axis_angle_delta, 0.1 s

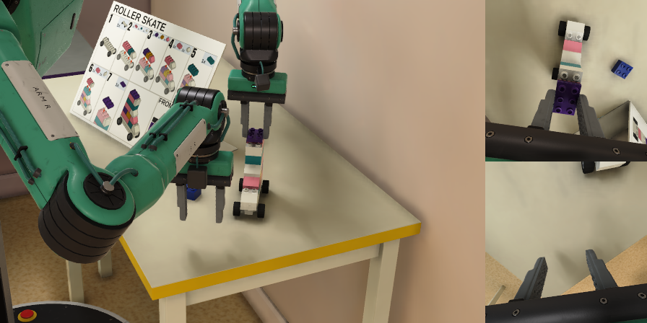R 417 -128 71, 1 1 -100, 100 -1 1, 54. L 497 80 145, 0 1 -100, -100 2 0, 30. Base. Camera 585 -1294 799, -7 88 -47, 100 10 3

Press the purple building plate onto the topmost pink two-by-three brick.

right position: 0.1 0.0 0.0; rotation: -0.91 0.40 0.07 0.1
left position: 0.0 0.1 -0.8; rotation: -0.68 0.35 0.64 0.4; gripper: 0.0
base: 0.0 0.0 0.0
